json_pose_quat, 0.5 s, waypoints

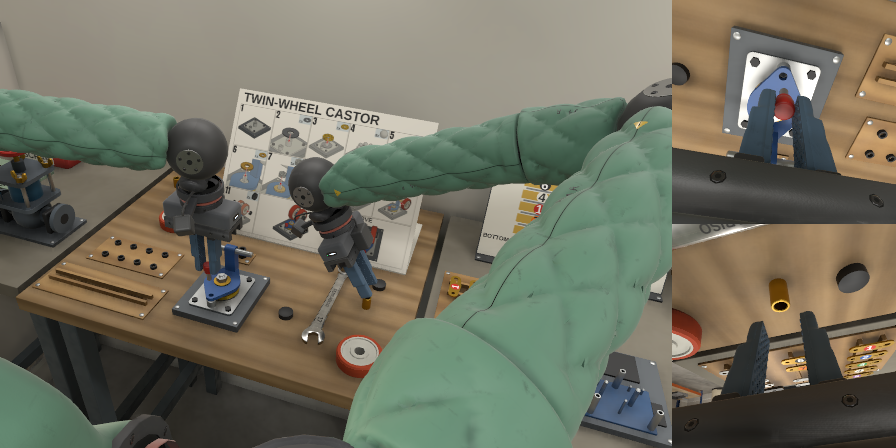R 685 -286 53, -11 -49 -87, 97 -23 0, 27. L 632 -19 109, 0 0 -100, 23 97 0, 15. Base. Camera -45 -251 665, 83 3 -56, 8 -100 6
{"right": {"position": [0.685, -0.286, 0.053], "rotation": [0.161, 0.757, 0.600, -0.203], "gripper": 0.027}, "left": {"position": [0.632, -0.019, 0.109], "rotation": [0.000, -0.115, -0.993, 0.000], "gripper": 0.015}, "base": [0.000, 0.000, 0.000]}

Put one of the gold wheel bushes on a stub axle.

{"right": {"position": [0.684, -0.286, 0.053], "rotation": [0.159, 0.757, 0.601, -0.200]}, "left": {"position": [0.629, -0.019, 0.082], "rotation": [-0.001, -0.109, -0.994, 0.001], "gripper": 0.009}}
